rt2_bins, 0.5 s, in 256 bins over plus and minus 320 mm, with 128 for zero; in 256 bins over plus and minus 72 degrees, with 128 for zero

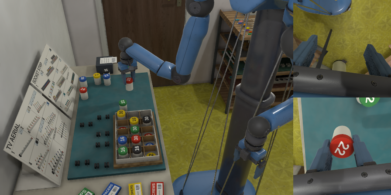R 246 -545 158, -1 -1 -100, 99 -14 0, 43. L 169 210 117, 0 0 -100, 5 100 0, 94. Base. Camera 885 564 1042, -44 -65 -62, -81 58 -3

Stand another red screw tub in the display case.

0 166 169 128 128 128 144 169 128 128 128 128 128 128 0 128 128 128
